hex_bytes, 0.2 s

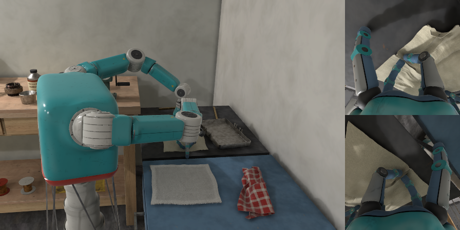R 79 688 1240, -3 100 0, -100 -3 -8, 0, tips 0 -9 120, 78 0 121, 0 4 117, -79 0 120. L 62 688 1449, -2 100 0, 100 2 8, 0, tips 0 12 120, 80 0 120, 0 -2 118, -85 0 118. Base. Camera 698, 1 39 92, 100 -3 0

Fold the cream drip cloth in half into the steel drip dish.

800800800800800800FFF8008008007DE800808800800800800800800800800800800800800FFF8008008007D9800810800800800800800800800800800
